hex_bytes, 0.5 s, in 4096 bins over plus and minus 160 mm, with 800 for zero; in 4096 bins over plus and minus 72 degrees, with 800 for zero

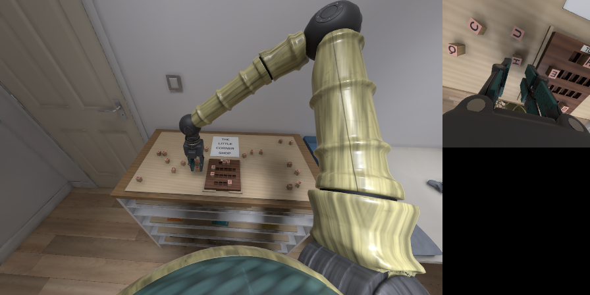R -120 546 491, 1 100 -1, 100 -1 -4, 30. Head -22 41. Camera 620, 0 66 75, 100 0 0

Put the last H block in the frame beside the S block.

8097E58408007FE7D3BB6800800
